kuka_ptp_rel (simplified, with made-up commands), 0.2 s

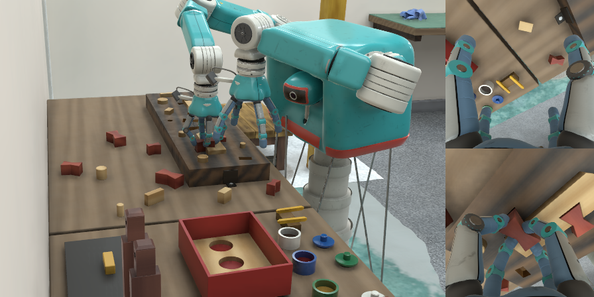R joints 116 18 -97 83 -65 73 87, 417 30 73, -2 -5 -100, -99 12 1, 40, tips 0 -26 122, 12 0 123, 0 27 122, -10 0 122. L joints 84 76 -55 114 -74 101 -31, 417 282 183, 0 0 -100, 0 -100 0, 126, tips 0 73 123, 73 0 123, 0 -73 123, -73 0 123. Torso joints 317. Base. Camera 938 1355 599, -37 -86 -36, -92 39 3

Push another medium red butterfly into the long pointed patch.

R: PTP_REL {A1 -0.25, A2 -0.06, A3 -0.19, A4 0.15, A5 -0.37, A6 -0.61, A7 0.19}
R: GRIP(24.6)
